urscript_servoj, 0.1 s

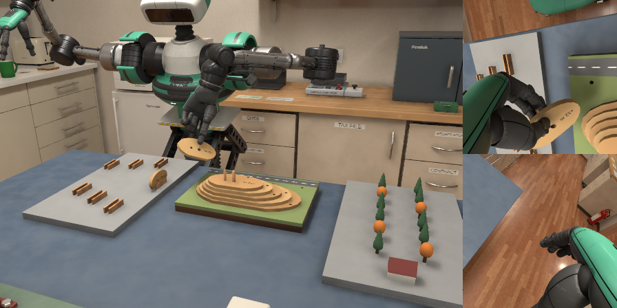R joints 120 86 -65 110 -89 97 -156, 431 -392 323, 0 -1 -100, 100 0 0, 96, tips 15 -12 123, 21 106 124, 4 106 125, -13 107 122, -28 104 102. L joints 107 73 -87 118 -80 76 79, 492 244 129, 67 9 -74, 53 64 56, 2, tips 18 -47 122, 22 -65 126, 3 -64 126, -10 -40 66, -21 -39 60. Torso joints 199. Base. Camera 1371 673 453, -87 -34 -35, -36 93 -2
servoj([2.0873, 1.5001, -1.1423, 1.9196, -1.5548, 1.6888, -2.7299]) # right
rq_move(0) # right
set_thumb([0.015, -0.012, 0.123]) # right
set_index([0.021, 0.106, 0.124]) # right
set_middle([0.004, 0.106, 0.125]) # right
set_ring([-0.013, 0.107, 0.122]) # right
set_little([-0.028, 0.104, 0.102]) # right
servoj([1.8737, 1.2724, -1.5127, 2.0528, -1.3890, 1.3227, 1.3818]) # left
rq_move(249) # left
set_thumb([0.018, -0.047, 0.122]) # left
set_index([0.022, -0.065, 0.126]) # left
set_middle([0.003, -0.064, 0.126]) # left
set_ring([-0.010, -0.040, 0.066]) # left
set_little([-0.021, -0.039, 0.060]) # left
set_torso([0.199])
set_base([0.000, 0.000, 0.0000])

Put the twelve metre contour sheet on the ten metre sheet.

servoj([1.8705, 1.3334, -1.5136, 2.0955, -1.5162, 1.3202, 1.2022]) # left
rq_move(255) # left
set_thumb([0.017, -0.059, 0.116]) # left
set_index([0.022, -0.058, 0.124]) # left
set_middle([0.004, -0.058, 0.124]) # left
